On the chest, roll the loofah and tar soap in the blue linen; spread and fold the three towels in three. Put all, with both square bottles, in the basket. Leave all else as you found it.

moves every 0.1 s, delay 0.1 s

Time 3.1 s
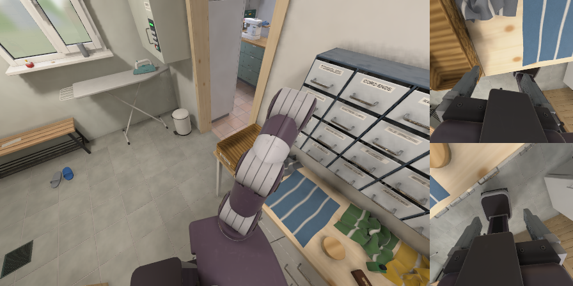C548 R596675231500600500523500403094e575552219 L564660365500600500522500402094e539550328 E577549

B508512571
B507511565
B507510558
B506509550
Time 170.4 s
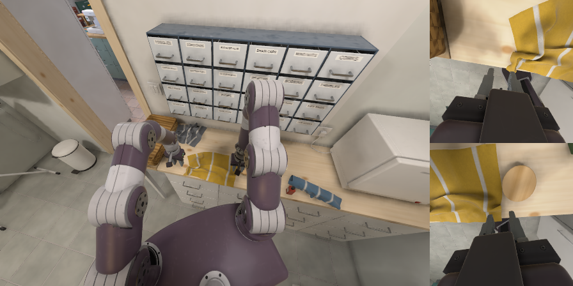C551 R526682355500600504600501491034e527556340 L442683365500600501597500477034e441573320 E480552

hold
hold
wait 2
R499499500500499500495 L499500499500500500495
R495499505501495500500 L501501498501500500500
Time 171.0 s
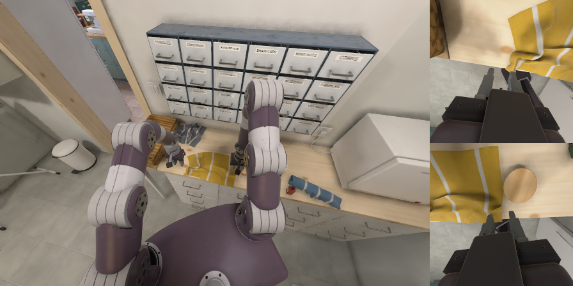C551 R526682356500600505600501492030e527556340 L442683365501600501597499477029e441573320 E480552

R490500510502490500500 L504502497
R487499514503487500500 L505503496501500500500
R486499515503486501496 L505503497502500500496
R485499515503486501500 L505503497
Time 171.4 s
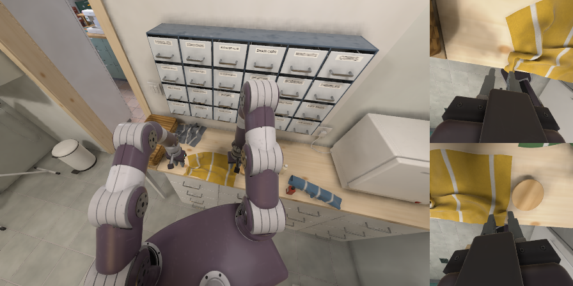C551 R521682361498600509599501510025e524556341 L444685365501600503597500477025e443573319 E480552

R484498514502486500500e491503501 L505503496501500500500
R483498514503486500500e490504497 L505504496502500499500
R482499513503486500500e491506495 L505505496
R480497513503485501500 L506502497
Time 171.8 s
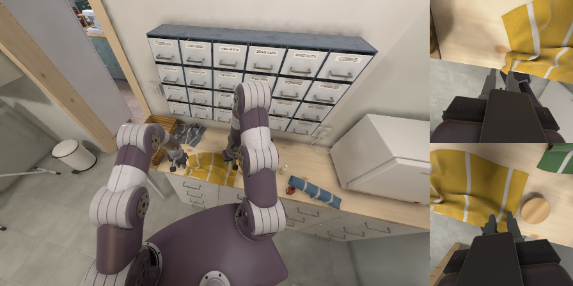C551 R515683366496599511596500527025e521558342 L446687363501600505597500477025e444574319 E480552

R478497514503483500495 L506503497502500500495
R479498513503485500500 L506504497
R478499512502486501500 L506504496501500499500
R477500510502486501500 L506504496501500499500
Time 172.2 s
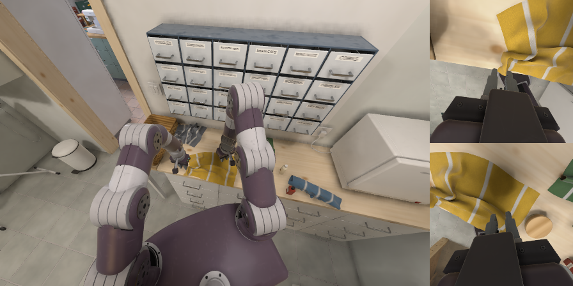C551 R506682372493599514588499548020e516559342 L449689363502600507597500477020e445574319 E480552

R476500510502485501500 L506504497502500500500
R475501511502485501500 L507503497502500500500
R474502511502485501500 L507503497502500499500
R473503512502485502500 L507504497502500499500
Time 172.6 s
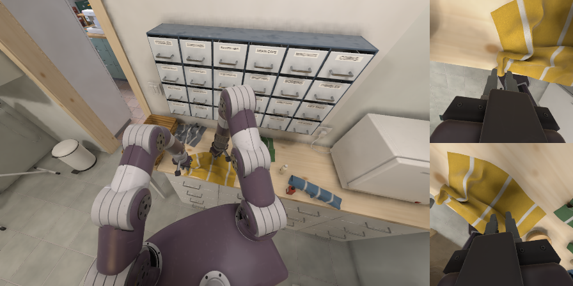C551 R494684378488598514572499569020e510562343 L452691362502599510597500477020e448575319 E480552

R472504511501485502500 L506504496
R471504511501485502500 L506504496501500500500
R470505510502486502500 L507504497502500500500
R469506509502486502500 L507505497
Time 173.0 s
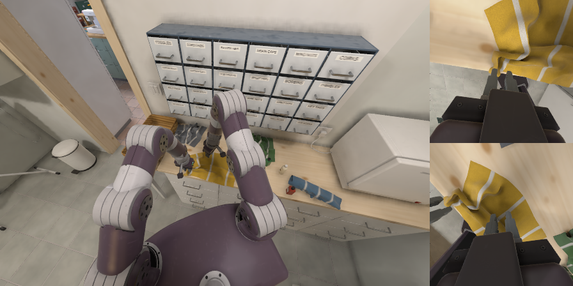C551 R481686382483598512555499583020e504568345 L456693361503599512597500477020e450576319 E480552

R469507509501486502500 L506505497501500499500
R470508509501487502500 L506505498501500499500
R469509508501487502500 L505506498501500500500
R468511507501487502500 L505507497
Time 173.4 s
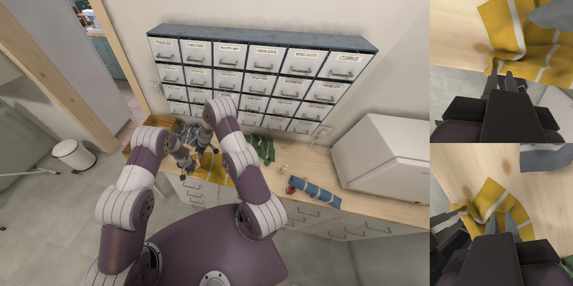C551 R470690386479597510539499592020e499573347 L458696360503599513597500477020e451578320 E480552

R466514506501487502500 L504507497
R468519506501490502500 L503509498
R473525505501493502500 L503511498
R482525503501495502500 L503513498
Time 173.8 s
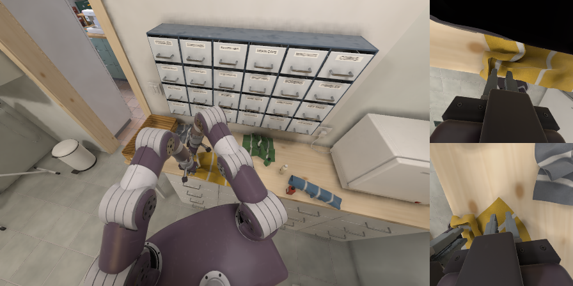C551 R455699389476597506521499598020e491588349 L460700359503599513597500477020e453582321 E480552

R492520501 L502512499
R498511500 L501507498
R500503499
L500501499
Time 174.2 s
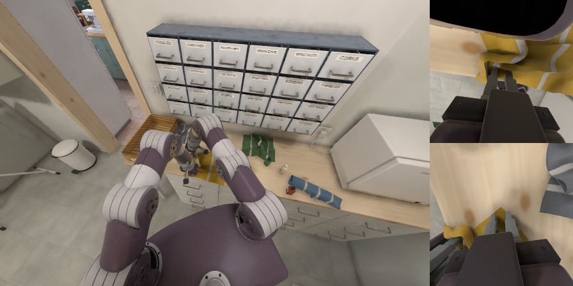C551 R452705390475597506519499598020e490593350 L460704359503599513597500477020e454585322 E480552

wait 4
L500502500
hold
hold
R501500502500502500500
R501500505500504500500
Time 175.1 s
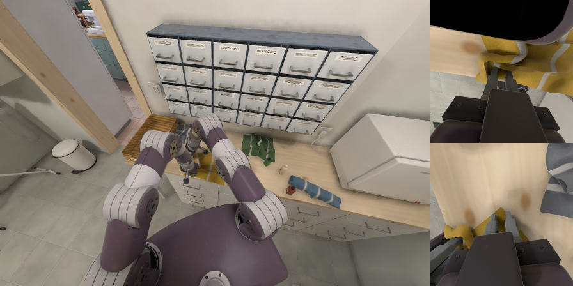C551 R452705390474596506519499598020e490594350 L460704360503599513597500477020e454585322 E480552

R501500509500506501500
R502500512500508501500
R503501514500510501500
R503501514501510501500
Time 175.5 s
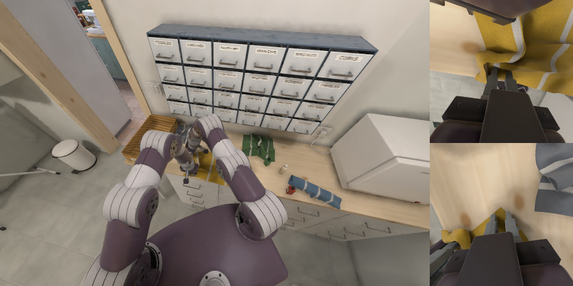C551 R453705394474596509530499596020e491596352 L460704360503599513597500477020e454585322 E480552

R502501514501509501500
R502501515501509501500
R502501515501509501500
R503500514501509501500
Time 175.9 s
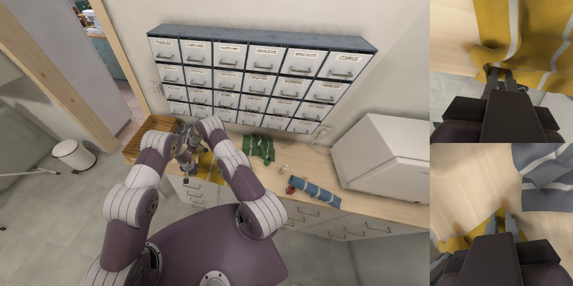C551 R454705400474596513541499591020e492598353 L460704360503599513597500477020e454585323 E480552

R503500514501509501500
R502500515501508501500
R502500514501508501500
R502500513501508501500
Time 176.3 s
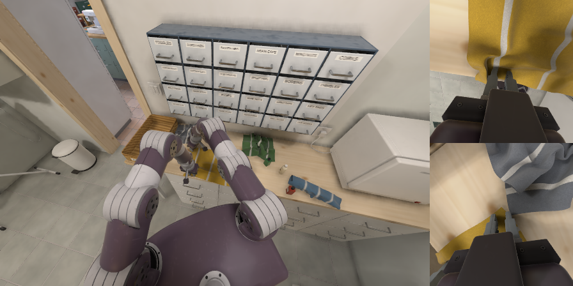C551 R455705408475595517554499584020e493601354 L460704360503599513597500477020e454585322 E480552

R502500510501506501500
R501500506500504501500
R500500503500502500500
hold
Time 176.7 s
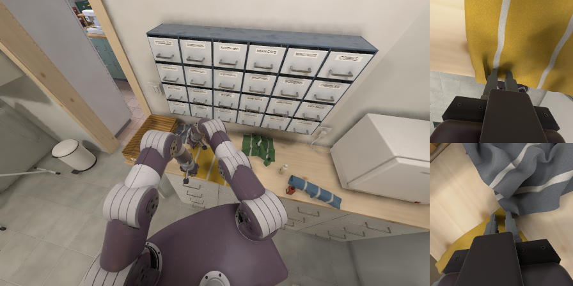C551 R455705411475595519561500580020e494604354 L460704360503599513597500477020e454585322 E480552

hold
hold
hold
L500497499
L500493499
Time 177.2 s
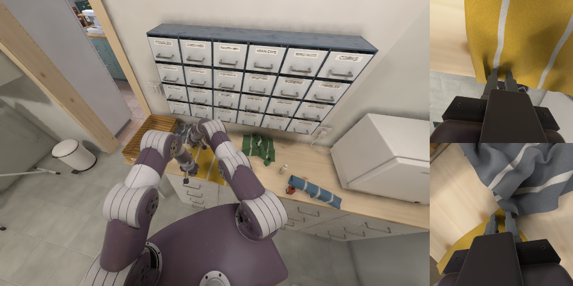C551 R455705412476595519561499580020e494604354 L460704360503599513597500477020e454585322 E480552

L499488500
L497485500500500500505
L491488501
L486494504500500500503
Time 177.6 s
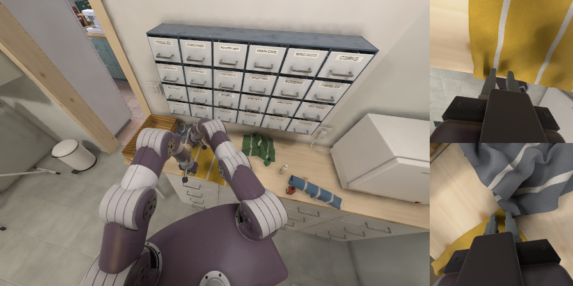C551 R455705411476595519561499580020e494603354 L458698360503599513597500477025e452580321 E480552

L484498505
L486501504
L491507501
L497513499
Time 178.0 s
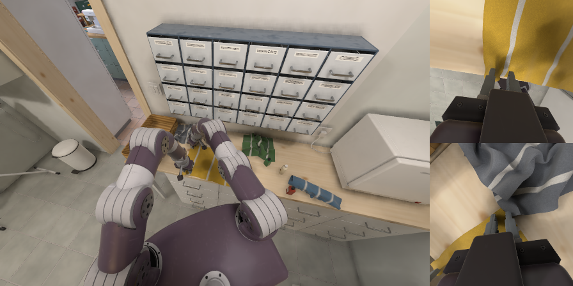C551 R455705411476595519561499580020e494603354 L453700362503599513597500477028e448582322 E480552

L499514499
L500510499
L500505499
hold
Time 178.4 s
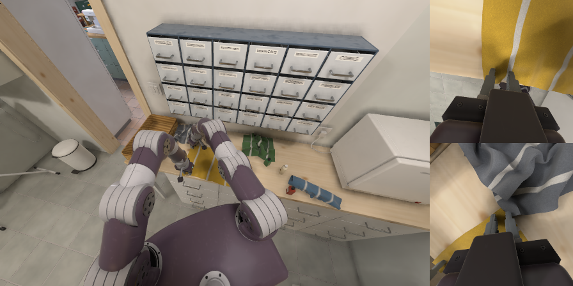C551 R455705411476595519561499580020e494603354 L453704362503599513597500477028e448585323 E480552

hold
L498502500500500500506
L497502500500500500513
L497502501
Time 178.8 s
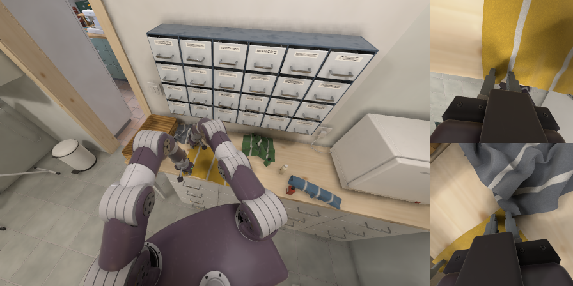C551 R455705412475595519561499580020e494603354 L452704362503599513597500477028e448586323 E480552

L496502501501500500519
L496501501
L496502500500500499507
L496502501
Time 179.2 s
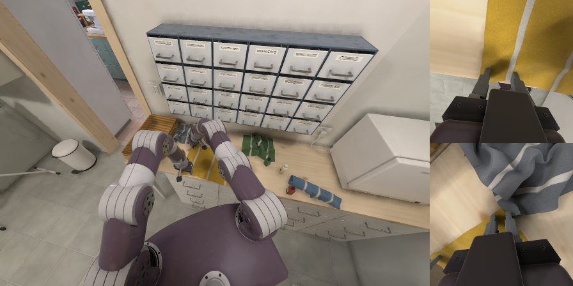C551 R455705412475595519561499580020e494603354 L451704363503599514597500477053e447586323 E480552

L497502500500500500500
L498502499
hold
hold
R500494498 L500494499
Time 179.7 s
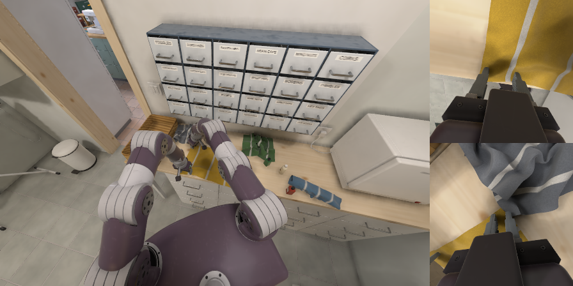C551 R455705412475595519561499580020e494603354 L450704364503599514597500477053e446586324 E480552

R501485497 L500486499
R501474494 L501476499
R503469489500500500506 L504470498500500500493
R510469484500500499500 L510470496499500500500
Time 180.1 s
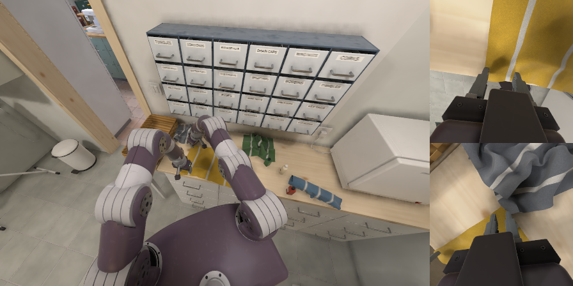C551 R456697409475595520561499580021e495593352 L450697363503599514597500477054e446578320 E480552

R517473480499500498500 L515475493498500500500
R525477475497500497500 L522479490497500501496
R530482473497500497506 L527484488497500501493
R527488476497500497500 L524489489498500500493
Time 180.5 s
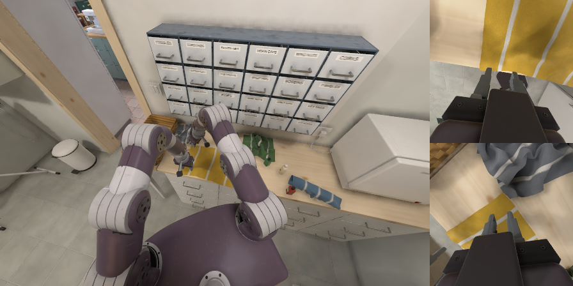C551 R464686401478596518561499579032e499577348 L458686360502599511597500477040e452571316 E480552

R519493483 L517495491498500500493
R510498491498500498500 L508498496498500500496
hold
hold
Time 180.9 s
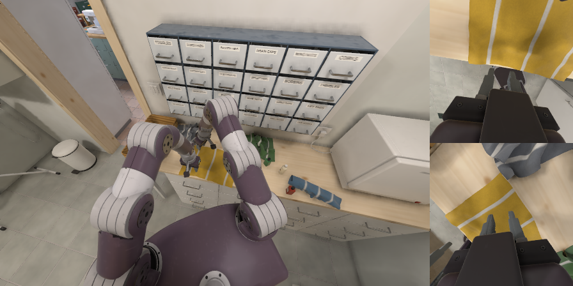C551 R471684396481597516561499579032e501573347 L464684358502600508597500477032e455570315 E480552

R499499498
hold
L500499498
L500499498
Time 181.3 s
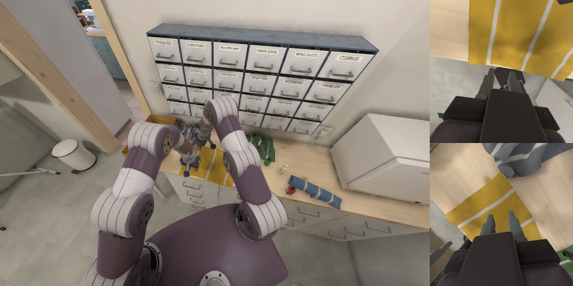C551 R471684395481597516561499579032e501573347 L464684357502600508597500477032e455570315 E480552

R500499499
hold
hold
R500499498 L501503499501500500500
L502509499503500500500
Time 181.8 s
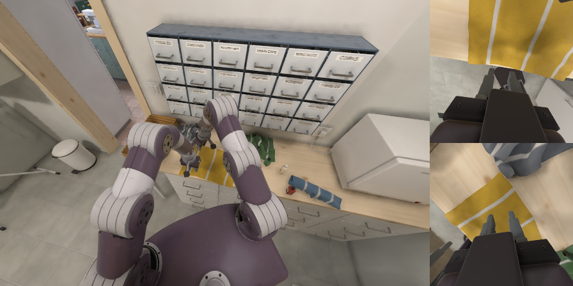C551 R471684395481597515561499579032e501573347 L464685357502600508597500477032e455570315 E480552

L503516501504500499500
R500499499 L504522501505500498500
L505525502506500499500
L505523502506500499500
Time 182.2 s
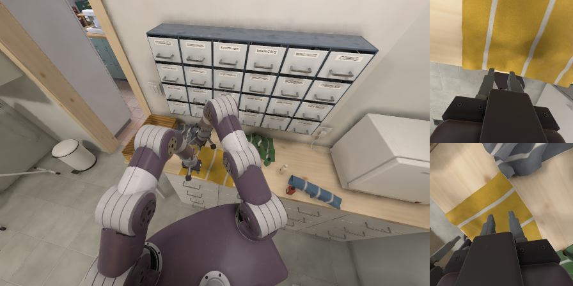C551 R471684395481597515561499579032e501573347 L466693358504599514597500477032e456575317 E480552

L504518501505500499500
L503511500503500499500
L501504499502500499500
hold
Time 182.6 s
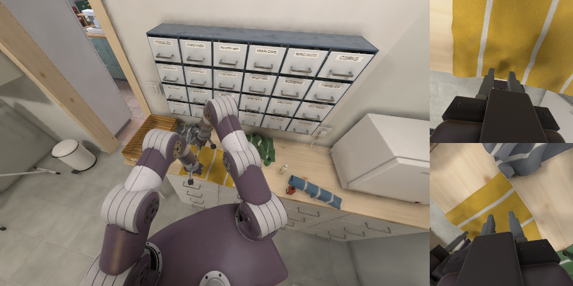C551 R471684395481597515561499579032e501573347 L467700359505598520597500477032e458581319 E480552

hold
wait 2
L500500499
L500500500
hold
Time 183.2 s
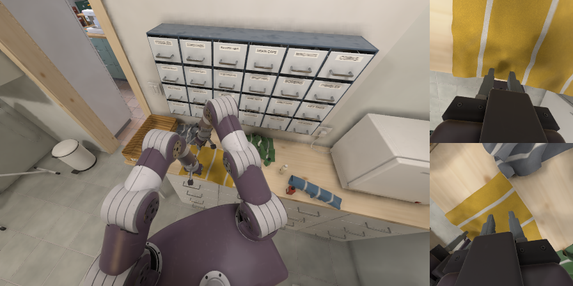C551 R471684395481597515561499579032e501573347 L467700359505598520597500477032e458581319 E480552

hold
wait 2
R497499501501501501500
R493498505502503503500
R489498509503505506500
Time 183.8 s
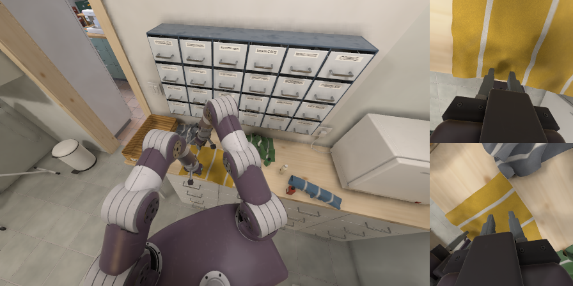C551 R470684396480597516562499579032e500573347 L467700360505598520597500477032e458581319 E480552

R486497513505507507500
R485496517506510508500
R485495521507512509500
R487494525508515509500
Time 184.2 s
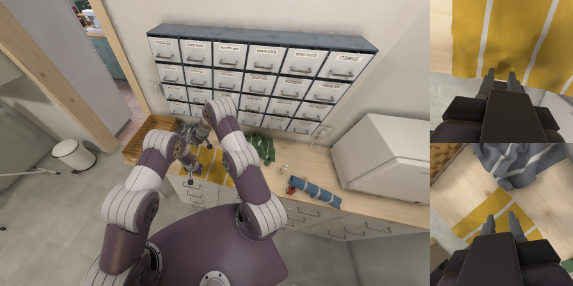C551 R464683403472592526571502570032e499576348 L467700360505598520597500477032e458581319 E480552

R491494527509517508500
R496495527508519507500
R502496526507521506500
R508499523506522504500
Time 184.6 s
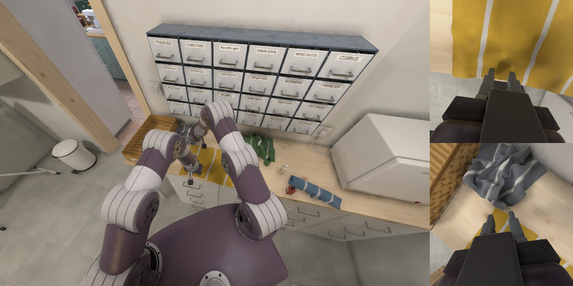C551 R461682415472585544587504549032e498579349 L467700360505598520597500477032e458581319 E480552

R514503517504523502500
R520507510502523500500
R524510503498522498500
R526513495495521497500
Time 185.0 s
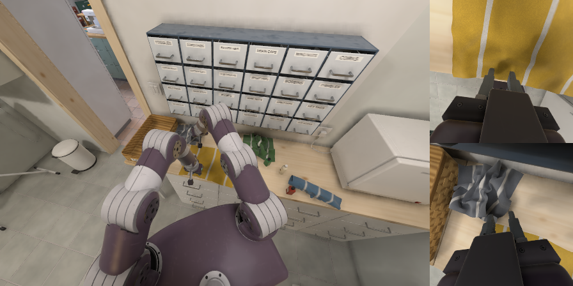C551 R467683421484583554598505522032e497582350 L467700359505598520597500477032e458581319 E480552

R524516488492519497500
R520517482490517498500
R515515479490514499500
R511514479490511500500
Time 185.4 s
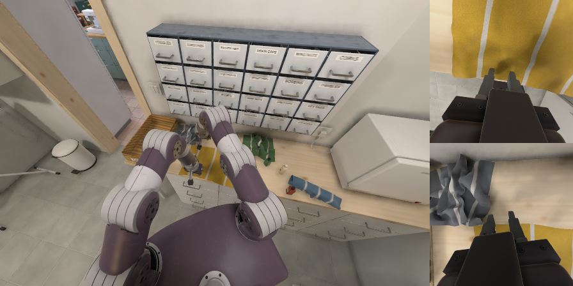C551 R478691416503590544599502490032e496586351 L467700359505598520597500477032e458581319 E480552

R506512480490509500500
R503508483492506500500
R501505488495504501500
R500502493497502501500
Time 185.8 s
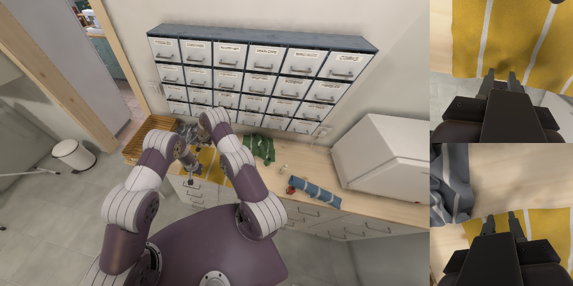C551 R480696409507595532598500478032e496587351 L467700359505598520597500477032e458581319 E480552

hold
hold
R500501498 L500500499
R500504498499500500500 L500502499499500500500
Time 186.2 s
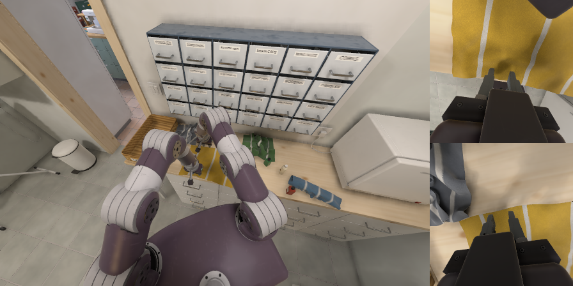C551 R480697408507595530597500477032e496587351 L467700359505598520597500477032e458581319 E480552

R499509498498500500500 L500504499
R498512498498500501500 L501505499499500501500
R498513498498500501500 L501506499499500501500
R499512498498500500500 L500505498499500500500
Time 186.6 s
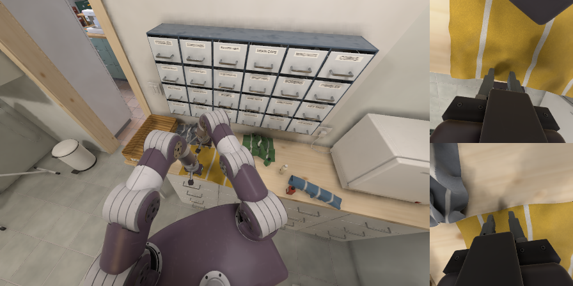C551 R480701408507596528597500477032e496591352 L468702359505598519597500477032e458583320 E480552

R499509498 L500503498499500500500
R498506498499500501500 L500502499
hold
hold
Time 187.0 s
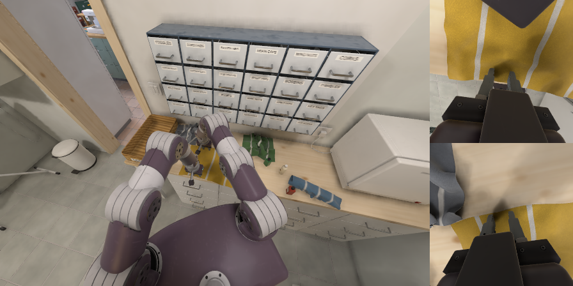C551 R479705408506597525597500477032e496595354 L468704360504598517597500477032e458585321 E480552

hold
R501501499500500499496 L501501499499500500496
R502501498500500499493 L502501498500500500493
R503501498500500500500 L502501498500500500495
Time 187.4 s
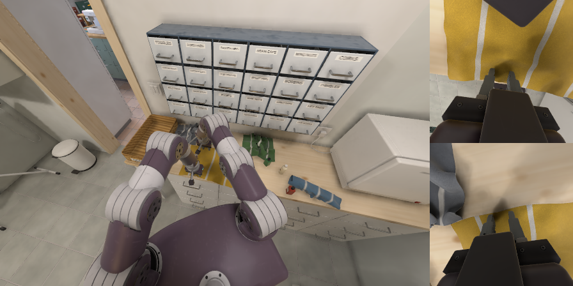C551 R479705408506597525597500477025e496595354 L468704360504598517597500477025e459585321 E480552

R504501498500500500493 L502501498500500500494
R503501498 L502501498
R503501498500500500496 L502501498500500500495
R503501498 L503501499
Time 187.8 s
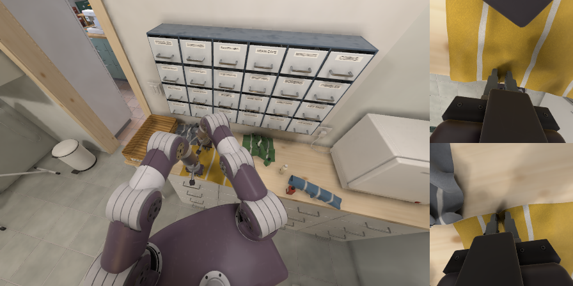C551 R480705408506597525597500477014e496595354 L469704359504598517597500477014e459585321 E480552

R503501498500500500496 L503501499500500500496
R504501498 L502501498
R504501498500500499497 L502501498500500500497
R503501498 L503501498
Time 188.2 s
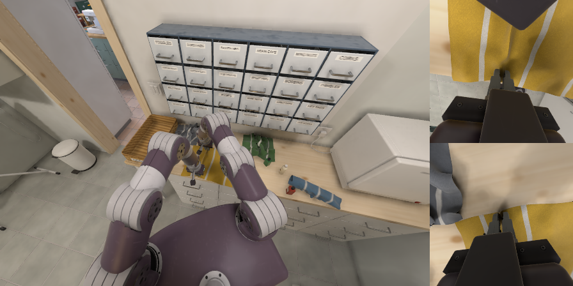C551 R481705408506597525597500477004e497594354 L470704359504598517597500477003e460585320 E480552

R503501498500500500497 L503501498500500500497
R503501498 L503501498
R503501498
L501501498
